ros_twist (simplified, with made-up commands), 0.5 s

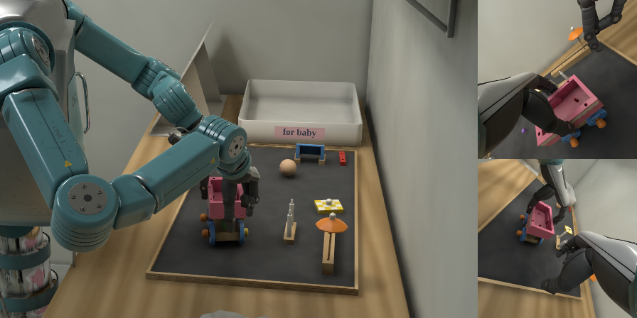R 444 -209 132, 0 0 -100, 57 82 0, 39, tips 15 9 124, 15 84 126, 6 44 74. L 436 -41 109, 0 1 -100, -100 4 0, 68, tips 15 -4 125, 24 -87 125, 6 -87 125. Base. Camera 251 -1559 791, 13 92 -37, 99 -13 1

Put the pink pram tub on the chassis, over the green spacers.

right_twist: {linear: {x: 0.000, y: 0.000, z: 0.000}, angular: {x: 0.00, y: 0.00, z: 0.00}}
right_gripper: {position: 0.040}
right_thumb: {thumb_x: 0.000, thumb_y: 0.000, thumb_z: 0.000}
right_index: {index_x: 0.000, index_y: 0.000, index_z: 0.000}
right_middle: {middle_x: 0.000, middle_y: 0.000, middle_z: 0.000}
left_twist: {linear: {x: 0.000, y: -0.001, z: -0.035}, angular: {x: 0.00, y: 0.00, z: 0.00}}
left_gripper: {position: 0.054}
left_thumb: {thumb_x: -0.001, thumb_y: 0.014, thumb_z: 0.002}
left_index: {index_x: 0.000, index_y: -0.007, index_z: 0.002}
left_middle: {middle_x: -0.002, middle_y: -0.008, middle_z: 0.002}
cmd_vel: {linear: {x: 0.000, y: 0.000}, angular: {z: 0.000}}
